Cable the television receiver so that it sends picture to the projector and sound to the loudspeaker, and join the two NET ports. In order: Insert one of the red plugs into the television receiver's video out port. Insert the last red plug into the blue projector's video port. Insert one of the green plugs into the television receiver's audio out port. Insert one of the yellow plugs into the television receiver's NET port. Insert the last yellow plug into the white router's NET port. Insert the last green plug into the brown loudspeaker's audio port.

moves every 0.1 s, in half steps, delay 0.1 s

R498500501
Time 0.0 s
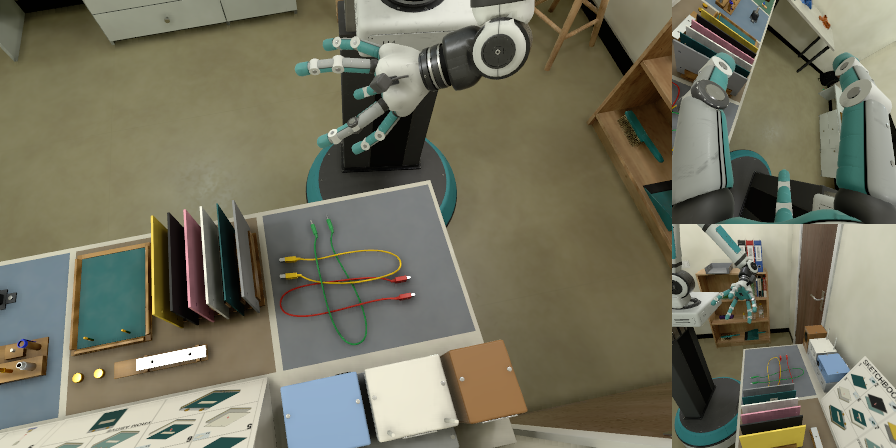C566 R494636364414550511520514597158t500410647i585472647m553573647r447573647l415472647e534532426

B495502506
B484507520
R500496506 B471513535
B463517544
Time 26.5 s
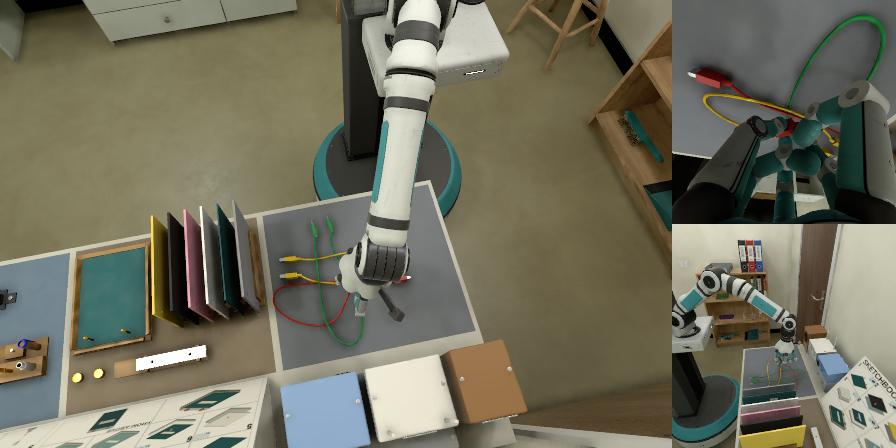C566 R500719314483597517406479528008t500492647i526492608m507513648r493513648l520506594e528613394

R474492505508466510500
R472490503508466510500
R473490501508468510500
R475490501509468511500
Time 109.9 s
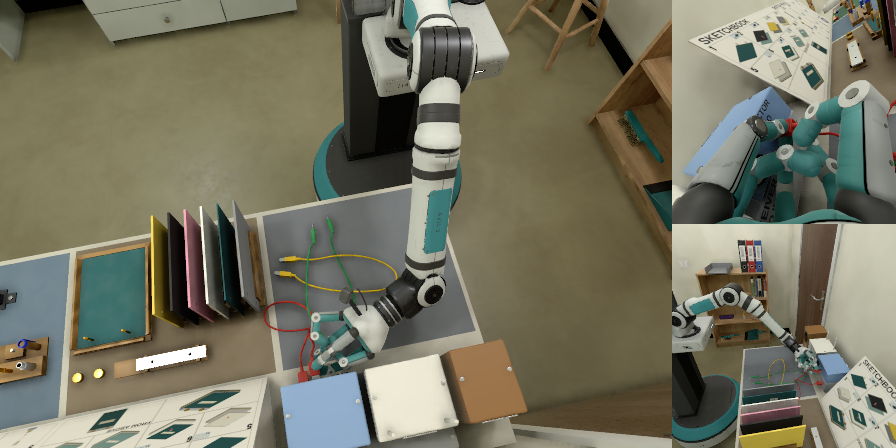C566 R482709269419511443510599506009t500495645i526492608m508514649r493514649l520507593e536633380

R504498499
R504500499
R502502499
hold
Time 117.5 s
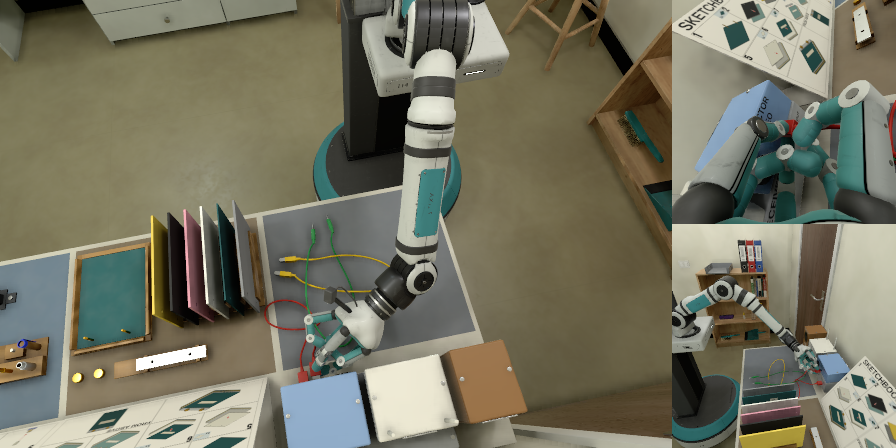C566 R482709269428529436528595512009t500496644i526492608m508515649r494516649l520507593e534624385

R502496501499500502500
R502498501498500508500
R502500501498500508500
R502500501498500501500
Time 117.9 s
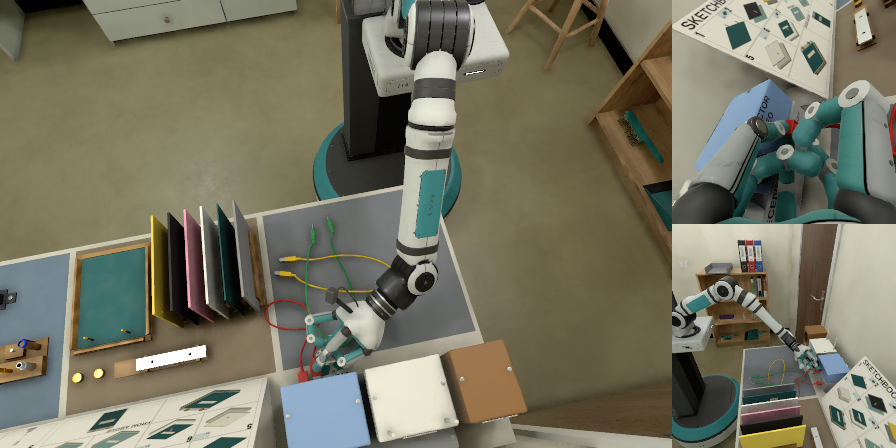C566 R483709268427526436524596512009t500496644i526492608m508515649r494516649l520507593e534625384

R499498502500500494500
R498496501503500490500
R498496501502500492500
R498496499500500500500
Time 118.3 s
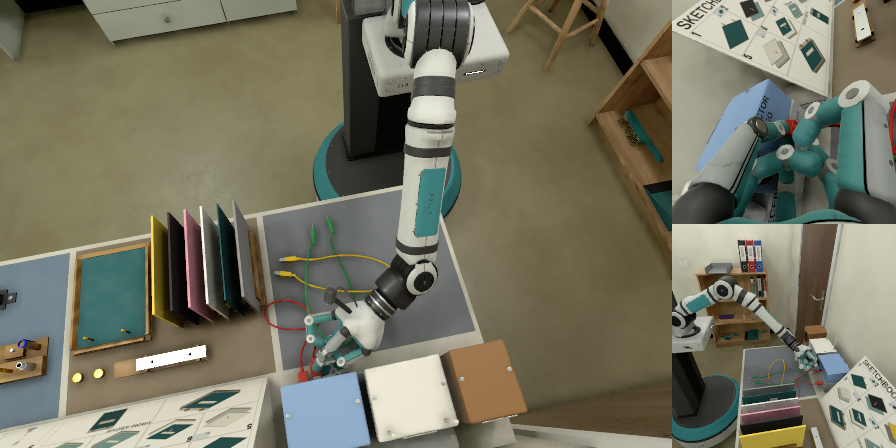C566 R482709268429530437529595512009t500496644i526492608m508515649r494516649l520507593e534624385

R500496500498500506500
R502498501498500508500
R502498501498500508500
R500498500500500500500
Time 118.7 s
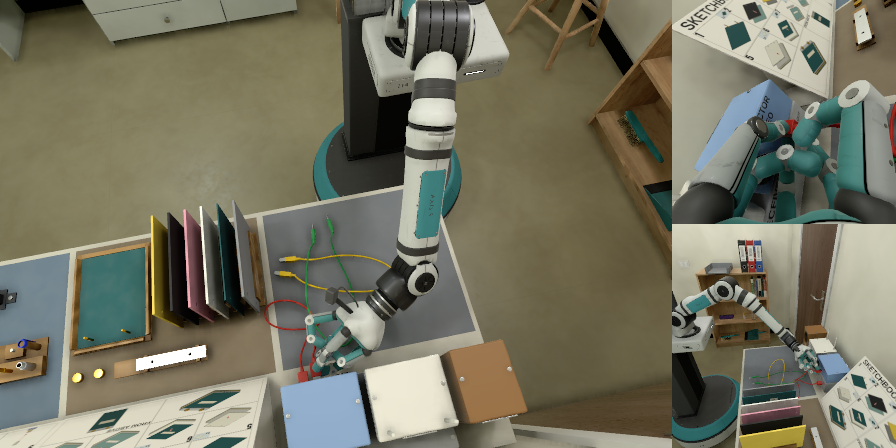C566 R483709268427526437525596511009t500496644i526492608m508515649r494516649l520507593e534625384

R500498500500500492500
R500496500
R500498500500498500500
hold
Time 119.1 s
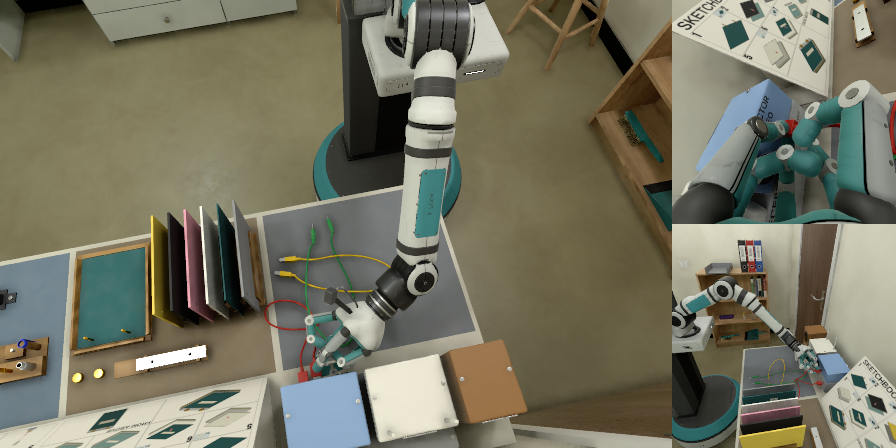C566 R483709268428529437528595512009t500496644i526492608m508515649r494516649l520507593e534624385

R500498500499500502500
hold
hold
R499496498500500492500
